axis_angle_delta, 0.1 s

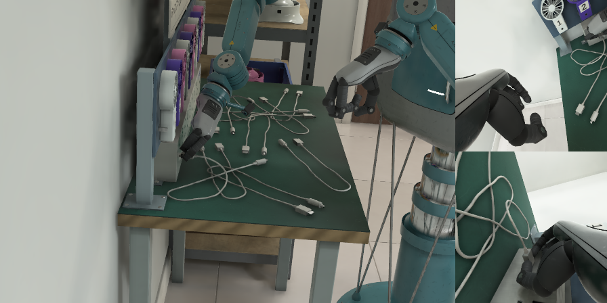R 634 -161 41, 48 -22 -85, 50 87 6, 5, tips 20 32 106, 18 60 107, 6 45 63. L 446 138 210, 0 0 -100, -100 0 0, 13, tips 18 -27 106, 17 -67 107, 6 -43 75. Base. Camera 1181 1011 605, -45 -80 -39, -88 46 6

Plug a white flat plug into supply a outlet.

right position: 0.1 -0.1 0.0; rotation: 0.46 -0.01 -0.89 0.2; gripper: 0.8; thumb: 0.0 -0.3 0.0; index: 0.0 0.1 0.0; middle: 0.0 0.0 0.0
left position: 0.0 0.0 0.0; thumb: 0.0 0.0 0.0; index: 0.0 0.0 0.0; middle: 0.0 0.0 0.0
base: 0.0 0.0 0.0
